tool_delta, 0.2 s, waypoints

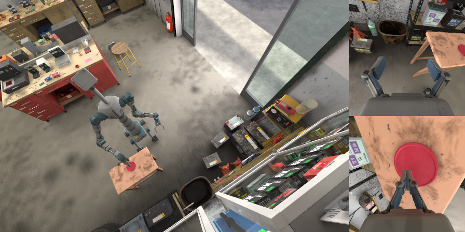R -775 2022 200, 26 87 -42, -47 50 73, 0. L -354 1871 622, 25 50 -83, -91 -17 -37, 96. Base. Camera 2791, -8 91 41, 100 9 0

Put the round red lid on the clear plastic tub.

R499500513500500500501 L500500500500500500500 B500500500
